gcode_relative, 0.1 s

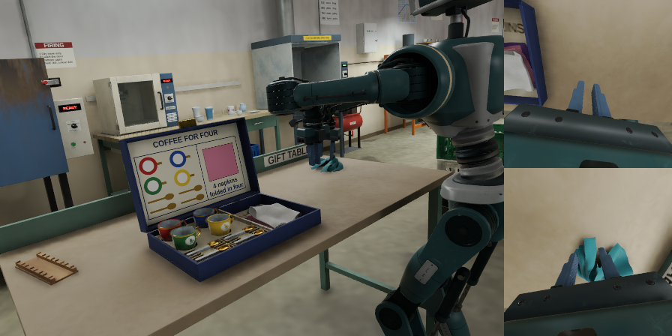R 607 -163 83, 11 -1 -99, 95 28 11, 39. L 412 162 145, 0 0 -100, -18 -98 -1, 16. Base. Camera -374 1139 449, 73 -64 -24, -67 -73 -10

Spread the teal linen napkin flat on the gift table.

T1 G91 G1 X2.4 Y0.9 Z-7.7 A0.4 B1.8 C-3.8 S38.9
